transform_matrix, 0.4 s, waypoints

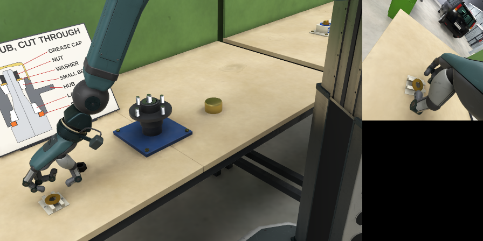R 695 115 45, 0 0 -100, 99 15 0, 28, tips 16 17 107, 16 76 107, 6 44 74. Base. Camera 496 824 599, -12 -86 -50, -99 16 -5
matrix: -0.151 0.989 -0.003 0.695 0.989 0.151 0.002 0.115 0.002 -0.003 -1.000 0.045; gripper: 0.028; thumb: 0.016 0.017 0.107; index: 0.016 0.076 0.107; middle: 0.006 0.044 0.074
base: 0.000 0.000 0.000

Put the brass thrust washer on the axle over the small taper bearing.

matrix: -0.139 0.990 0.000 0.708 0.990 0.139 0.002 0.108 0.002 0.000 -1.000 0.043; index: 0.016 0.077 0.107; middle: 0.006 0.044 0.075
base: 0.000 0.000 0.001
